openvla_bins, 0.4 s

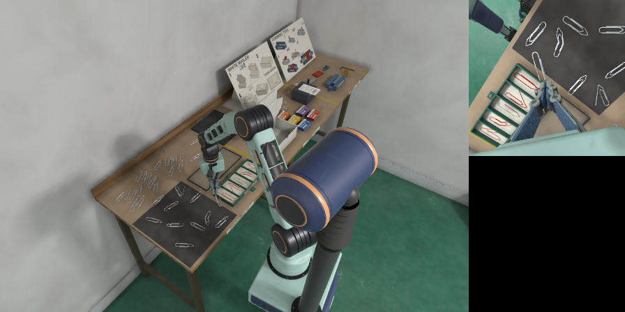R -88 148 1453, 4 78 63, -96 21 -19, 0. Base. Camera 1186, -2 -71 -70

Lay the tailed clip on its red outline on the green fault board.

136 123 133 127 86 87 0 128 128 128
